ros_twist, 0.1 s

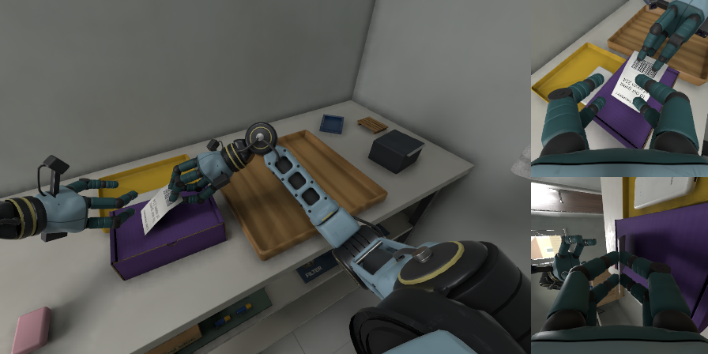R 543 -147 133, 34 83 -44, -10 -43 -90, 0, tips 19 -6 130, 19 5 130, -19 5 130, -19 -6 130. L 569 -45 159, 32 -79 -52, -93 -37 -2, 40, tips 19 28 131, 19 -28 131, -19 -28 131, -19 28 131. Base. Head -39 41. Camera 119 -53 521, 58 -47 -66, -63 -78 0

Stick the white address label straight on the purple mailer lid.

right_twist: {linear: {x: -0.002, y: -0.004, z: -0.070}, angular: {x: -0.54, y: 0.17, z: 0.00}}
right_gripper: {position: 0.000}
right_thumb: {thumb_x: 0.000, thumb_y: 0.000, thumb_z: 0.000}
right_index: {index_x: 0.000, index_y: 0.000, index_z: 0.000}
right_middle: {middle_x: 0.000, middle_y: 0.000, middle_z: 0.000}
right_ring: {ring_x: 0.000, ring_y: 0.000, ring_z: 0.000}
left_twist: {linear: {x: -0.014, y: -0.051, z: -0.092}, angular: {x: 0.00, y: 0.00, z: 0.00}}
left_gripper: {position: 0.040}
left_thumb: {thumb_x: 0.000, thumb_y: 0.000, thumb_z: 0.000}
left_index: {index_x: 0.000, index_y: 0.000, index_z: 0.000}
left_middle: {middle_x: 0.000, middle_y: 0.000, middle_z: 0.000}
left_ring: {ring_x: 0.000, ring_y: 0.000, ring_z: 0.000}
cmd_vel: {linear: {x: 0.000, y: 0.000}, angular: {z: 0.00}}
head: {pan: 0.00, tilt: 0.00}
